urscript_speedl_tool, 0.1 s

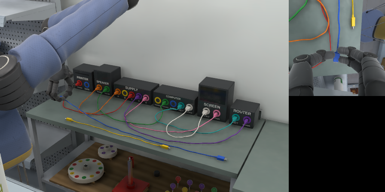R -411 757 1598, 0 100 -1, -62 -1 -79, 7, tips 0 -17 159, 15 10 160, -15 15 161. Base. Camera 824, -1 42 91, 100 2 0

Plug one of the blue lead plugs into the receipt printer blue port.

speedl(in_tool([-0.035, -0.064, -0.021, -0.04, 0.06, 0.73]), a=5)
rq_move(255)
set_thumb([0.000, 0.000, 0.000])
set_index([0.000, 0.000, 0.000])
set_middle([0.000, 0.000, 0.000])
set_base([0.000, 0.000, 0.00])
